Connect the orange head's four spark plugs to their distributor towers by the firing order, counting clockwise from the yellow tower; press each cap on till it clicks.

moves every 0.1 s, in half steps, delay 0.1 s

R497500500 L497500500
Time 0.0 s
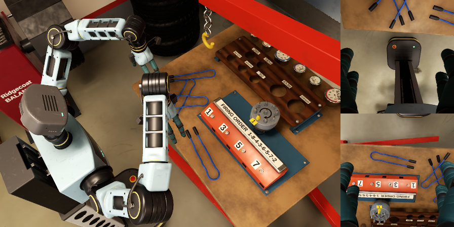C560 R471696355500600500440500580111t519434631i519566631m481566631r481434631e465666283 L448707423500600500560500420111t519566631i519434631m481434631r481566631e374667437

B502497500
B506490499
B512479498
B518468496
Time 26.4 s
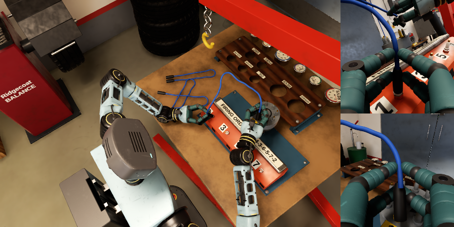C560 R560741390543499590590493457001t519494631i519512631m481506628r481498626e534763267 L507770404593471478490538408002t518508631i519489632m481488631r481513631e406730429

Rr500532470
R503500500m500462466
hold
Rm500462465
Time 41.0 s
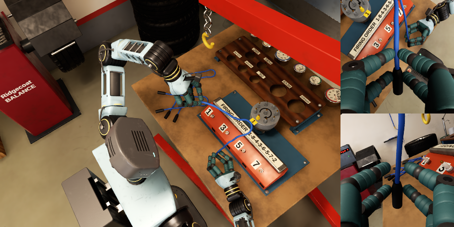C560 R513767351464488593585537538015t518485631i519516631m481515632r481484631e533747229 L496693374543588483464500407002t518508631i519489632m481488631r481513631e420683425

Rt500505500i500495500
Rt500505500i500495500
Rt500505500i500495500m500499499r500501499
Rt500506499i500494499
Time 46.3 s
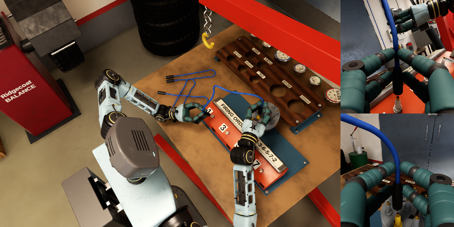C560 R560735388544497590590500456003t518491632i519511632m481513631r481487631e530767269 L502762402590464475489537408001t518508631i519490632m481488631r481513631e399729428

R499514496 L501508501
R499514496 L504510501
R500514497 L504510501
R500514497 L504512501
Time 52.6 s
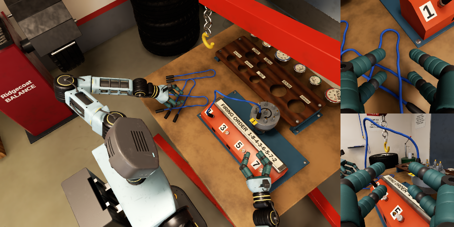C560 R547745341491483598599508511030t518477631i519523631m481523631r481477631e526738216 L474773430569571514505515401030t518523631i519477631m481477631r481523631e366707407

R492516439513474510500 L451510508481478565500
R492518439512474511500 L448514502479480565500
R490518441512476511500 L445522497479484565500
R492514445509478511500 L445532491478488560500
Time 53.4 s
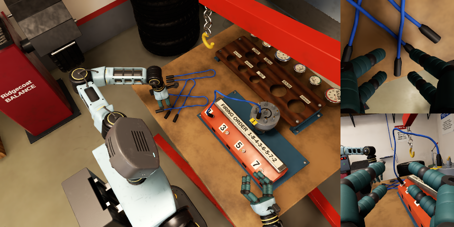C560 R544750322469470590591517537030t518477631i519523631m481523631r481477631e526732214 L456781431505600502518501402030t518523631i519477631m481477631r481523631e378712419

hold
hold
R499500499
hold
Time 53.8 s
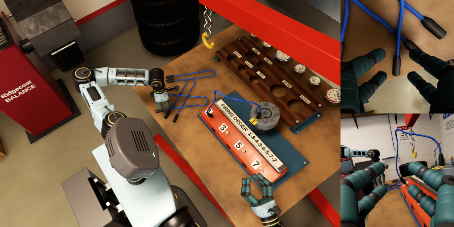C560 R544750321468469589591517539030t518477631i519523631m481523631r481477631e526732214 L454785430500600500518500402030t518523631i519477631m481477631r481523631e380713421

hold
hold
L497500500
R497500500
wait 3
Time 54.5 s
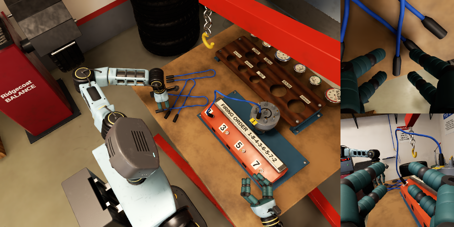C560 R544750321468469589591517539030t518477631i519523631m481523631r481477631e526732214 L454785430500600500518500402030t518523631i519477631m481477631r481523631e380713420

L483518500501506496500
L467534499503510491500
L459548499501510490500
L465548499
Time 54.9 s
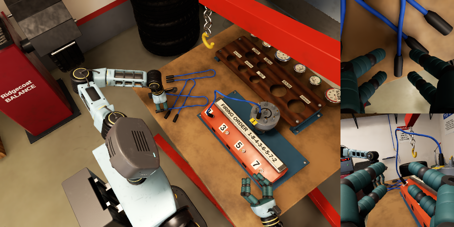C560 R544750321468469589591517539030t518477631i519523631m481523631r481477631e526733214 L451789430503600501515500401030t518523631i519477631m481477631r481523631e378712419

L477544500
L492536500
L504524501
L514512500
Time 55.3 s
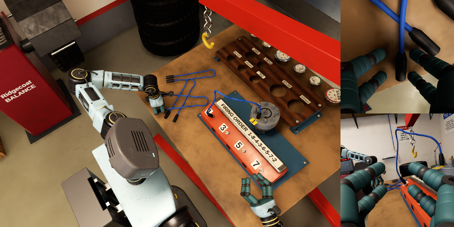C560 R544750321468469589591517539030t518477631i519523631m481523631r481477631e526733214 L448796431505600500513500401030t518523631i519477631m481477631r481523631e376710417

L520504500
L524500501
L524500501
L521502501
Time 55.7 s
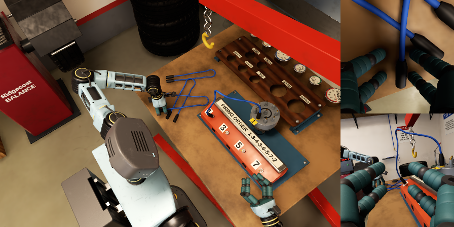C560 R544750321468469589591517539030t518477631i519523631m481523631r481477631e526733214 L451797431505600500513500401030t518523631i519477631m481477631r481523631e378712419

L514502500
hold
L501500499
hold
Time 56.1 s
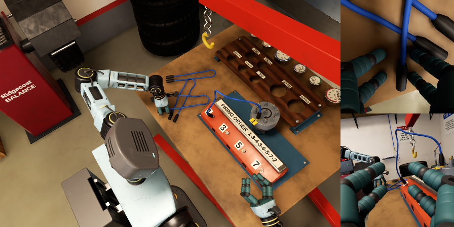C560 R544750321468469589591517539030t518477631i519523631m481523631r481477631e526733214 L454797431505600501513500401030t518523631i519477631m481477631r481523631e381714421

Lr500500501
Lt500495500i500505500m500504500r500496500
hold
Lt500495500i500505500m500504500r500495500
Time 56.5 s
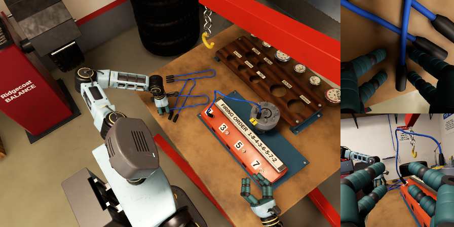C560 R544750321468469589591517539030t518477631i519523631m481523631r481477631e526733214 L454797431505600500513500401026t518521631i519479631m481478631r481522631e381714421

Lt500495500i500505500m500504500r500495500
Lt500495500i500505500m500504500
Lt500495500i500505500m500504500r500495500
Lt500495500i500505500m500504500r500495500
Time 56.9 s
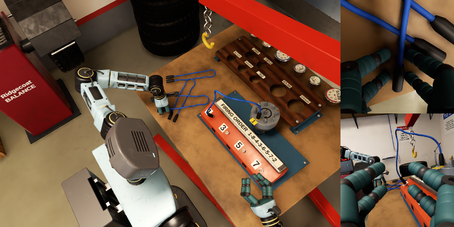C560 R544750321468469589591517539030t518477631i519523631m481523631r481477631e526733214 L454797431505600500513500401014t518515631i519485631m481483631r481518631e381714421

Lt500495500i500505500m500504500r500495500
Lt500495500i500505500m500504500r500495500
Lt500495500i500505500m500499500r500499500
Lt500494500i500505500
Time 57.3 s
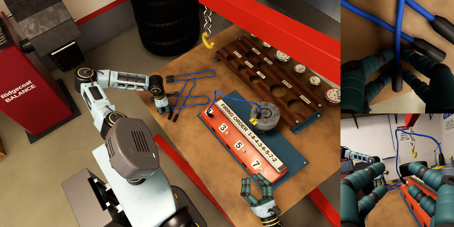C560 R544750321468469589591517539030t518477631i519523631m481523631r481477631e526733214 L454797431505600500513500401004t518510632i519489631m481485631r481515632e381714421

Lt500493500i500506500
Lt500498499i500505499
Lt500484491i500523488m500522491r500478490
Lt500471481i500540470m500539475r500460475
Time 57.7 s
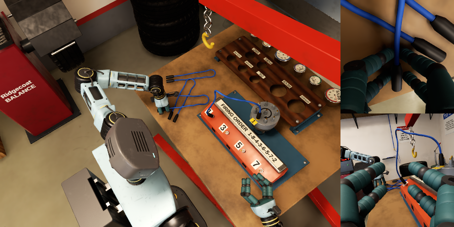C560 R544750321468469589591517539030t518477631i519523631m481523631r481477631e526733214 L454797431505600500513500401003t518509633i519490633m481484631r481515631e381714421

Lt500463472i500548454m500547460r500453459
Li500547455
Lm500545461
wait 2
L497482500
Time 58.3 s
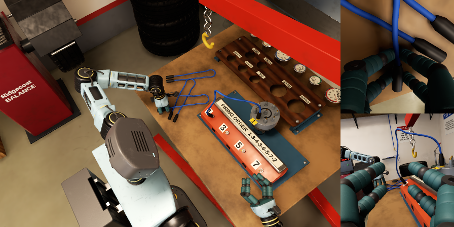C560 R544750321468469589591517539030t518477631i519523631m481523631r481477631e526733214 L454797431505600501513500401000t518508632i519492631m481488630r481513631e381714421

L497462500
L497432500501502499500
L499410499501504496500
L499388499503508494500e470484477
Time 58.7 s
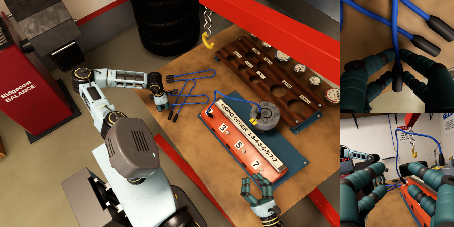C560 R544750321468469589591517539030t518477631i519523631m481523631r481477631e526733214 L454790431505600501513500401000t518508632i519492631m481488630r481513631e379712420

L499374499503510491500e470488474
L497366497501514490500e470494474
L496362496501516487500t500466474i500545457r500454460
L494362492503518486500i500544457
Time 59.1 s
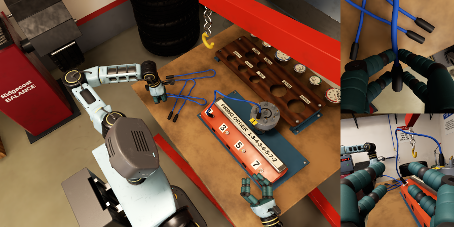C560 R544750321467469589591517539030t518477631i519523631m481523631r481477631e526733214 L453769431511599502507501400000t518506631i519494631m481488630r481512631e373709415

L494362489504522482500
L495362485504524479500
L495362479502528477500
L497364469501530476500
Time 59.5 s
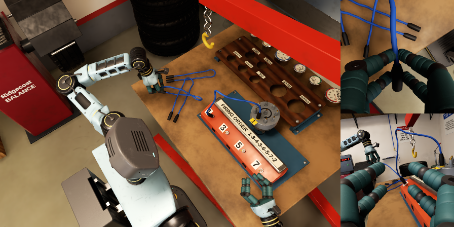C560 R544750321467469589591517539030t518477631i519523631m481523631r481477631e526733214 L453745429522598503494504400000t518506631i519494631m481488630r481512631e369709411

L498368462500532475500
R497500500500502500500 L499370452497532472500
R494500503 L502374443495534470500e516510518
R490502504497504500500 L507380432495536470500e525510526
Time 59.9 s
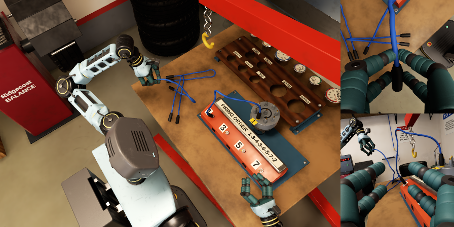C560 R544750322468469590591517538030t518477631i519523631m481523631r481477631e526733214 L453722423536593497477506403000t518506631i519494631m481488630r481512631e369710410

R487502507497506500500 L511386422494536472500
R485506510494506500500 L517396413494532475500
R485508510 L521404403492530476500
R483512509496504501500 L529416395491526480500
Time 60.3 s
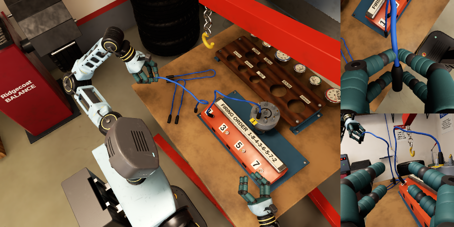C560 R542751323471471591592518535030t518477631i519523631m481523631r481477631e526732213 L456703410549586487460509409000t518506631i519494631m481488630r481512631e374710416

R482514507 L538424389491522483500
R482516507497500500500 L546434386491516489500
R482518507 L553444384491512492500e624454547
R482518505497496500500 L560452383493506496500e634440534
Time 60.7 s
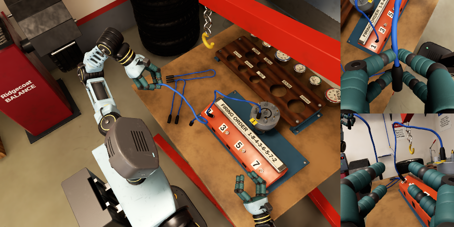C560 R539754325472472592592519534030t518477631i519523631m481523631r481477631e525733213 L462691391554581478450509414000t518506631i519494631m481488630r481512631e389707425

R482520505 L566458383494502500500e635430519
R482520505500496500500 L570464387496496504500
R482518505501494499500 L572472397496492507500
R482516507503494497500 L570478410499488510500
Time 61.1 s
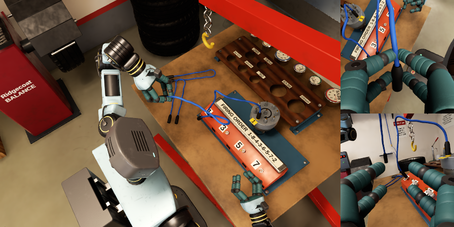C560 R536757326470473591591519536030t518477631i519523631m481523631r481477631e524736214 L474684372552582476450506414000t518506631i519494631m481488630r481512631e412695430

R483514509503494497500 L568482421499486510500
R483510512501496496500 L561486434499484510500
R483508512501496496500 L556488445499484510500
R485504513 L547490457499486510500
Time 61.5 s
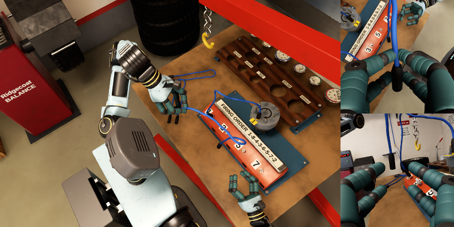C560 R534760328467472590591517539030t518477631i519523631m481523631r481477631e524740216 L485681359548585480457503410000t518506631i519494630m481488630r481512631e430684424

R485502516501498499500 L540492467500488508500
R486500517501498499500 L529496478499490507500
R488498516 L520496486
R492496511 L507498493499496501500
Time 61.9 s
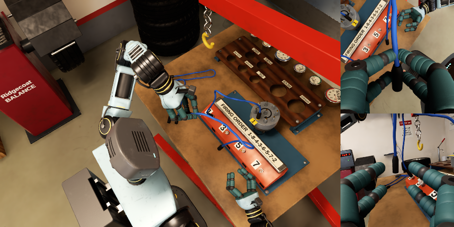C560 R531760330465471589590516540030t518477631i519523631m481523631r481477631e524743217 L492680354544588483463501407000t518506631i519494630m481488630r481512631e439677418

L500498497
hold
hold
hold
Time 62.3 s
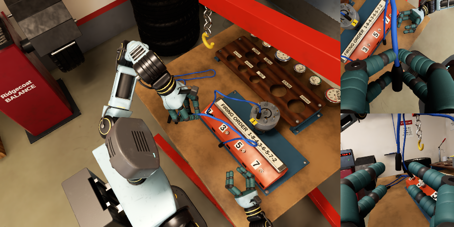C560 R531760331465471589590515540030t518477631i519523631m481523631r481477631e524744218 L493680353544588483464500407000t518506631i519494630m481488630r481512631e440677417

hold
hold
hold
L496500501
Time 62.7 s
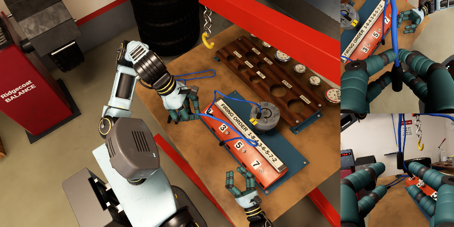C560 R531760331465471589590516540030t518477631i519523631m481523631r481477631e524744218 L493680353544588483464500407000t518506631i519494630m481488630r481512631e440677417

hold
hold
hold
hold
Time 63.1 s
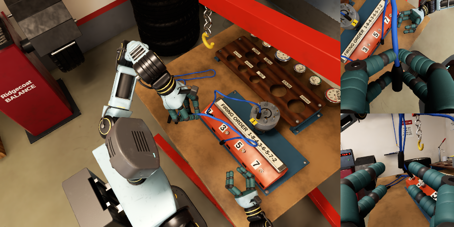C560 R531760331465471589590516540030t518477631i519523631m481523631r481477631e524744218 L493680354544588483464500407000t518506631i519494630m481488630r481512631e440677417

hold
hold
hold
hold
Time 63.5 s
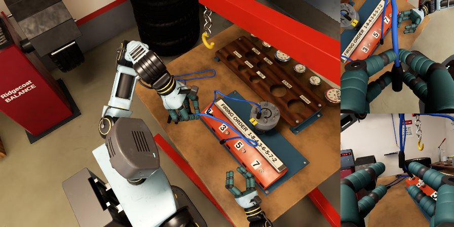C560 R531760331465471589590516540030t518477631i519523631m481523631r481477631e524744218 L493680354544588483464500407000t518506631i519494630m481488630r481512631e440677417

hold
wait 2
Li500543458
hold
hold
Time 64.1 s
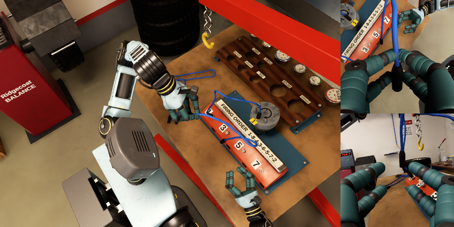C560 R531760331465471589590516540030t518477631i519523631m481523631r481477631e524744218 L493680354544588483464500407000t518506631i519494630m481488630r481512631e440677417

R495492514501500499500
R493486530
R490476551503500497500
R487470565504500496500
R486466572
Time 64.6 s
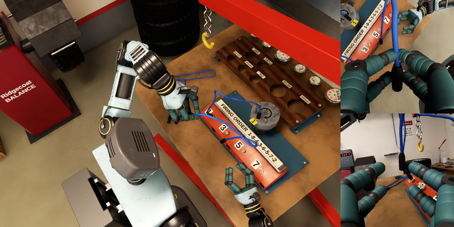C560 R530758336465471589590515541030t518477631i519523631m481523631r481477631e524747220 L493680354544588483464500407000t518506631i519494630m481488630r481512631e440677417

R486468572504502499500
R486474561
R485480547
R488488527501500499500
